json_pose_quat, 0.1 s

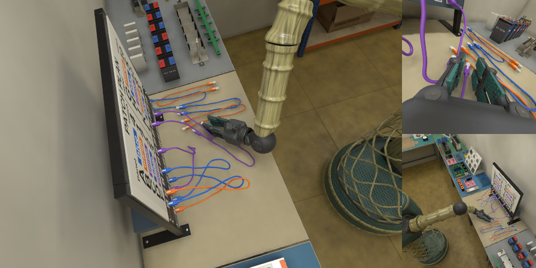R 821 -447 859, 48 -81 -34, -86 -51 0, 25. Base. Camera 981 39 1757, -11 -46 -88, -89 43 -12
{"arm": {"position": [0.821, -0.447, 0.859], "rotation": [0.284, 0.714, -0.403, 0.498], "gripper": 0.025}, "base": [0.000, 0.000, 0.000]}

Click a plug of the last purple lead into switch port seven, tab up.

{"arm": {"position": [0.822, -0.452, 0.852], "rotation": [0.285, 0.712, -0.406, 0.496]}}
